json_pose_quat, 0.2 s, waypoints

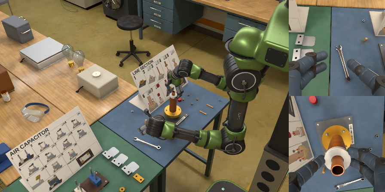R 532 7 1069, -1 1 -100, -100 9 1, 38, tips 0 -28 145, 12 26 146, -12 28 146. L 472 321 1083, 64 -6 -77, -9 -100 0, 34, tips 0 27 145, 12 -25 147, -12 -25 146. Base. Camera -233 1057 2200, 52 -54 -66, -74 -67 -4
{"right": {"position": [0.532, 0.007, 1.069], "rotation": [0.001, -0.675, 0.738, 0.006], "gripper": 0.038, "thumb": [0.000, -0.028, 0.145], "index": [0.012, 0.026, 0.146], "middle": [-0.012, 0.028, 0.146]}, "left": {"position": [0.472, 0.321, 1.083], "rotation": [0.015, 0.939, -0.040, 0.342], "gripper": 0.034, "thumb": [0.000, 0.027, 0.145], "index": [0.012, -0.025, 0.147], "middle": [-0.012, -0.025, 0.146]}, "base": [0.000, 0.000, 0.000]}

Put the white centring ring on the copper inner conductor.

{"right": {"position": [0.534, 0.006, 1.068], "gripper": 0.023, "thumb": [0.000, -0.014, 0.142], "index": [0.012, 0.015, 0.143], "middle": [-0.012, 0.016, 0.143]}, "left": {"position": [0.472, 0.320, 1.083], "gripper": 0.035, "index": [0.012, -0.025, 0.146], "middle": [-0.012, -0.025, 0.147]}}
